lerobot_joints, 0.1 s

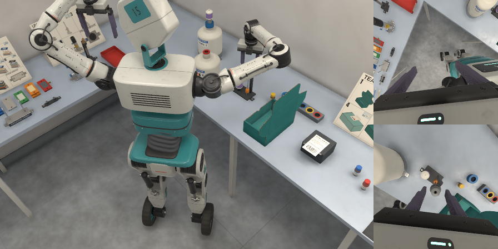R joints 119 63 -123 97 -78 82 -140, 461 -378 208, 0 0 -100, -17 -99 0, 62. L joints 16 136 33 103 -27 115 -144, 222 299 547, 0 0 -100, 0 -100 0, 128. Torso joints 392. Base. Camera -1013 -419 1413, 64 19 -75, 19 -98 -8
{"right_j1.pos": 119.1, "right_j2.pos": 62.6, "right_j3.pos": -122.6, "right_j4.pos": 97.0, "right_j5.pos": -77.8, "right_j6.pos": 82.4, "right_j7.pos": -140.3, "right_grip.pos": 48, "left_j1.pos": 15.7, "left_j2.pos": 136.1, "left_j3.pos": 33.1, "left_j4.pos": 102.7, "left_j5.pos": -27.1, "left_j6.pos": 115.1, "left_j7.pos": -143.7, "left_grip.pos": 100, "t1.pos": 391.6, "forward.pos": 0.0, "left.pos": 0.0, "turn_left.pos": 0.0}

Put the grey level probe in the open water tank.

{"right_j1.pos": 117.5, "right_j2.pos": 62.8, "right_j3.pos": -122.9, "right_j4.pos": 97.2, "right_j5.pos": -78.8, "right_j6.pos": 80.7, "right_j7.pos": -140.1, "right_grip.pos": 48, "left_j1.pos": 15.7, "left_j2.pos": 136.0, "left_j3.pos": 33.1, "left_j4.pos": 102.7, "left_j5.pos": -27.1, "left_j6.pos": 115.1, "left_j7.pos": -143.7, "left_grip.pos": 100, "t1.pos": 391.6, "forward.pos": -0.3, "left.pos": -0.1, "turn_left.pos": 0.0}
